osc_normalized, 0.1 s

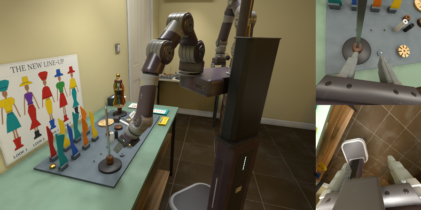R 303 -279 350, 0 0 -100, 0 -100 0, 94. L 70 560 124, 56 24 -79, 49 -87 8, 51. Base. Camera -670 809 621, 80 -48 -35, -51 -86 2

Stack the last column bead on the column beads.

[0.000, 0.000, 0.000, 0.000, 0.000, 0.000, -1.00, 0.042, -0.043, 0.002, -0.042, 0.055, 0.033, -0.08, 0.000, 0.000, 0.000]
